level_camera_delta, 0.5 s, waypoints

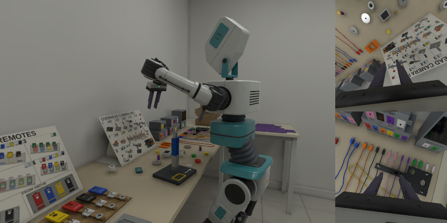R 307 306 1835, -30 95 6, 24 1 97, 59. L -101 125 1300, -23 93 29, -79 0 -62, 38. Base. Camera 429, 0 12 99, 100 0 0

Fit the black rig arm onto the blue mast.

R511533519502524504500 L500500500 B500500500
